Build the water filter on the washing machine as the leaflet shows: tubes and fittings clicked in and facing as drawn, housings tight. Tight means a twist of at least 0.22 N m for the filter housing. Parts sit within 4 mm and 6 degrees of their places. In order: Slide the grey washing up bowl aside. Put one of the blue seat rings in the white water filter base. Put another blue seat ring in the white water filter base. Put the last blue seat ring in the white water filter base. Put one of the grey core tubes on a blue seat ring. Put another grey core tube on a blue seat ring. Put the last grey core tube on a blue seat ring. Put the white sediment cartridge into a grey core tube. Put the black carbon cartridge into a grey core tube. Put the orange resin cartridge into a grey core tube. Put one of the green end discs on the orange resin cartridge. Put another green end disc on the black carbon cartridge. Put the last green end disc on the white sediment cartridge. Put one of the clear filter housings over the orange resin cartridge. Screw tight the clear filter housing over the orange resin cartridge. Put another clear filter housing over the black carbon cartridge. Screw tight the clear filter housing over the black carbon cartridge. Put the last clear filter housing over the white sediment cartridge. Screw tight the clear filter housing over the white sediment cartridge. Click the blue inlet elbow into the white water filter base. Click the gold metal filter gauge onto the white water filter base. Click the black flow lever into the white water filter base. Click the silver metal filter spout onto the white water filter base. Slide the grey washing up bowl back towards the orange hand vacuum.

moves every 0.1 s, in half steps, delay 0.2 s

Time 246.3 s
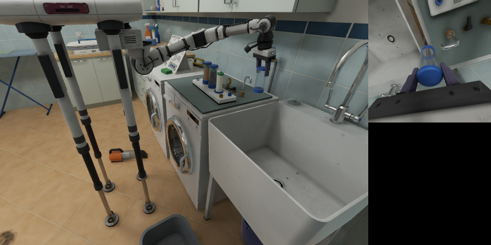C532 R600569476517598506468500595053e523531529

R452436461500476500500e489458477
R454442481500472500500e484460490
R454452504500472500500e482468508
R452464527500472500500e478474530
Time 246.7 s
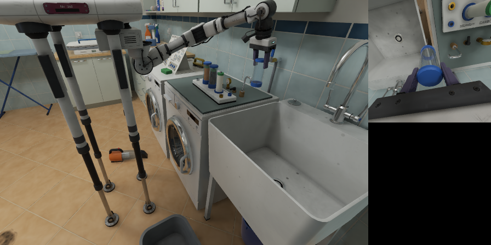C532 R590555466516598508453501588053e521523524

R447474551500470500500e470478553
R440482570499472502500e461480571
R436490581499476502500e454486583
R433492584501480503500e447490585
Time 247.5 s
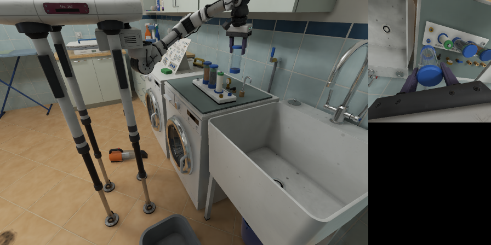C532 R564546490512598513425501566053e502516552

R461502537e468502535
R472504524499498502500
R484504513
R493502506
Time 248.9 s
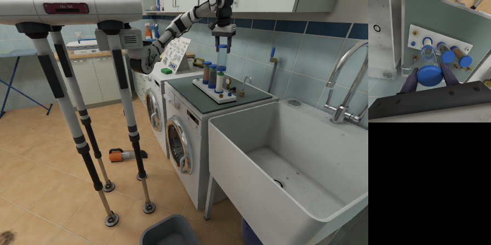C532 R553548501511599513423500563053e494518562

R500510500
R500510500
R500510500
R500510500
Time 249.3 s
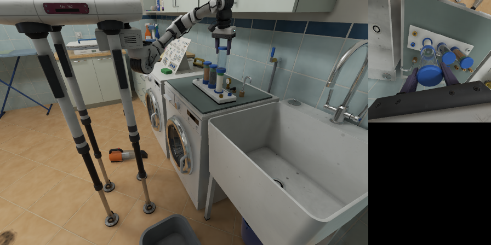C532 R553550501510599513423500563053e495519563

R499510502
R499510502
R500508500
hold
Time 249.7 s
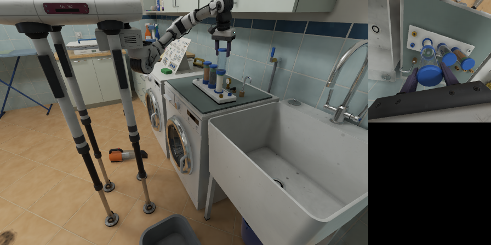C532 R553552501511599513423500563053e495520563

hold
hold
R498518499e497500503
R498538499502500501500
R500554500
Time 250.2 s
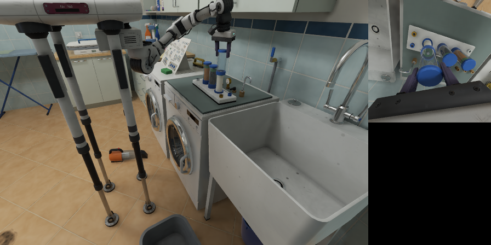C532 R553553501511599513423500563053e495521564

R501564498
R500560500e504526512
R500550500e500518511
R500536500
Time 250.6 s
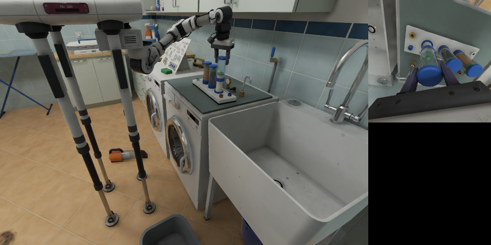C532 R552566501510599514423499563053e496526566

R500526500
hold
hold
hold
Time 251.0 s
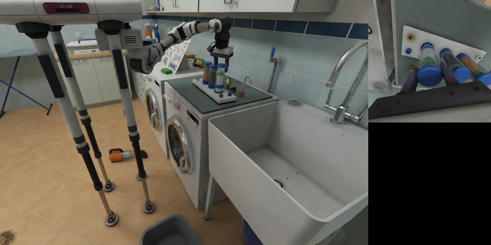C532 R553573501510598514423499563053e496528567

R500500500
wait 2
R501502498
R501504498
R500506500
R500508500
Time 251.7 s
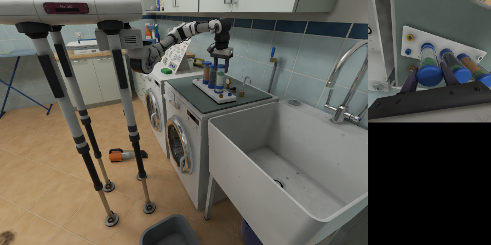C532 R553573501510598514423499563053e497529567

R500508500
R500506500
R500500500
hold
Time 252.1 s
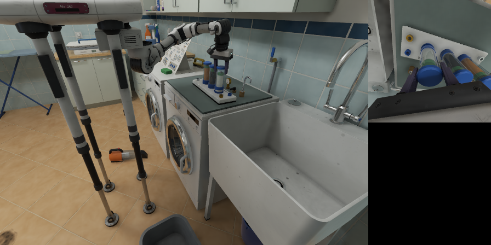C532 R553575501510598514423499563053e497529567

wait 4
R500500500500500500512
hold
hold
hold
R500500500497498501500
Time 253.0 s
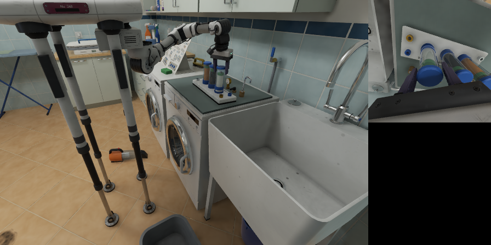C532 R553575501510598514423499563065e497529567

R501498498492492504500
R501498498487482506500
R498500499489472507500
R498500499492466504500
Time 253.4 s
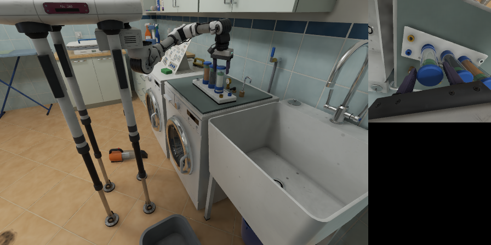C532 R553575500507599509418500558065e497531568

R498500499495464502500
R500500500495462502500e494488500
R500500500496462500500
R500498500497462501500
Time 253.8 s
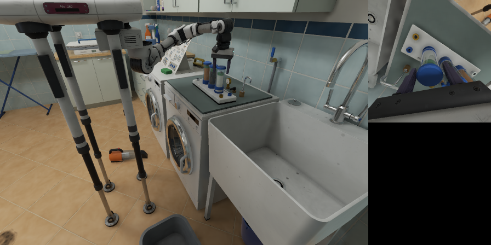C532 R552575500502600505406500534065e496530568

R500500500497462501500
R500500500497464501500
R500500500498464499500e492486499
R500500500498462499500
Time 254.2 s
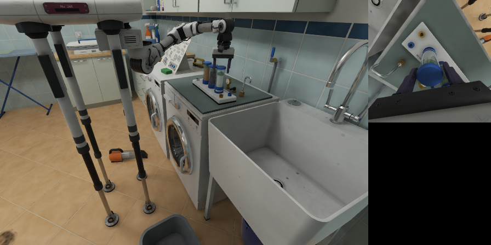C532 R552574500500600504400500506065e495529568

R498500499498462499500
R500500500496462499500
R501500498498464499500e500508504
R501500498498468499500e507518505
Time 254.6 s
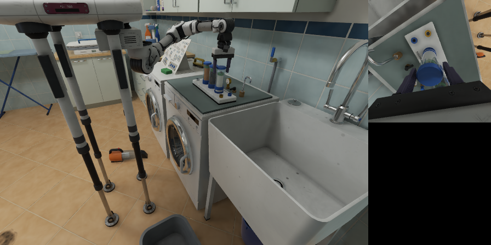C532 R552574500500600502403501477065e494526568

R501500498498472499500
R499500502500476500500
R499500502500482500500
R500500500498488499500
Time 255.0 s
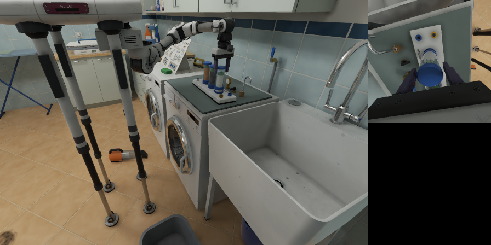C532 R552574500500600501410500456065e494528568

hold
R500500500500498500500
hold
hold
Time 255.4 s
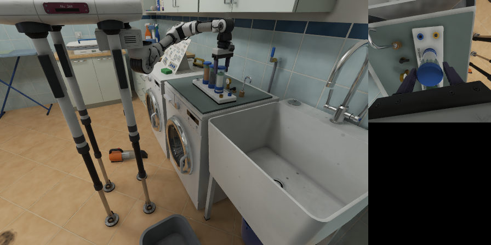C532 R552574500500600500413500451065e494528569

hold
R501500498500476500500
R501500498500448500500e500500500
R498500499500418500500e500500500
R498502499500396500500e502504501
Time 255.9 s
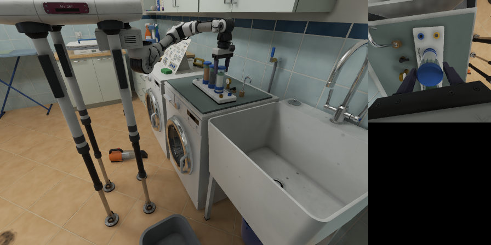C532 R552574500500600500420500440065e494527568

R500502500501384498500e500500500
R501500498501382498500e500500500
R500500500500382500500e498496499
R500500500500384500500e500500500
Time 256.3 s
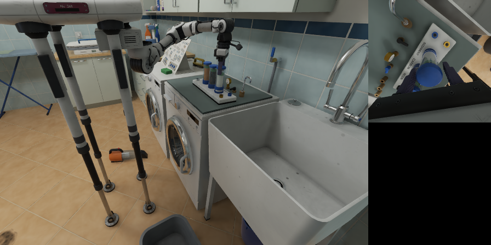C532 R552575500501600500486500401065e494527568

R500500500500384500500e498496499
R500500500500382500500e504508501
R500500500501382498500
R500500500501384498500e499504502
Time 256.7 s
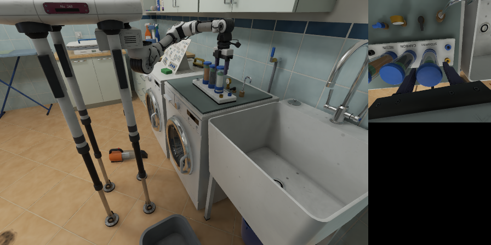C532 R552575500500600500568500426065e494527568

R500498500500384500500
R500500500498390499500
R500500500501432498500
R500500500500476500500
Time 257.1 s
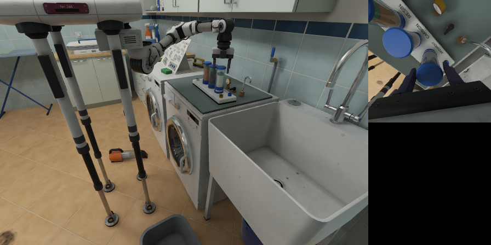C532 R552575500500600500600500505065e493525568

hold
hold
R500500500500502500460
R500500500500500500460
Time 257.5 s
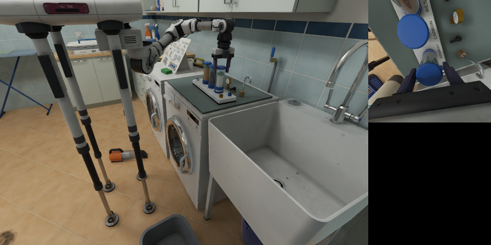C532 R552575500500600500597500525065e492524568

R500500500500500500460
hold
R500500500500500500460
R500500500500500500490
